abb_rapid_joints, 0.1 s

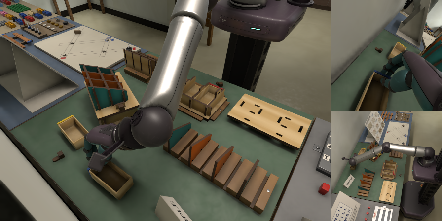R joints -1 89 36 30 91 -78 -53, 778 -24 818, 22 -16 -96, 4 -98 17, 4, tips 15 38 124, 24 57 125, 6 57 125, -10 41 57, -22 41 52. Torso joints 711. Base. Camera 891 307 1277, -55 -47 -69, -64 77 -2
MoveAbsJ [-1.4,88.8,35.6,30.4,91.2,-78.2,-53.0], vmax, fine, tool0;
g_MoveTo 4.4;
Set_thumb [14.9,37.9,124.5];
Set_index [24.0,57.5,125.1];
Set_middle [5.8,57.2,125.3];
Set_ring [-9.9,41.1,57.0];
Set_little [-21.5,40.5,51.8];
Set_torso [711.1];
Set_base [0.0,0.0,0.0];

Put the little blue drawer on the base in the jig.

MoveAbsJ [-1.3,88.5,35.6,30.9,91.2,-78.2,-52.7], vmax, fine, tool0;
g_MoveTo 0.0;
Set_thumb [16.0,51.3,119.7];
Set_index [22.7,50.7,122.5];
Set_middle [5.5,50.3,122.5];
Set_ring [-10.5,41.6,56.6];
Set_little [-21.5,41.5,50.8];
Set_base [0.1,0.0,0.0];
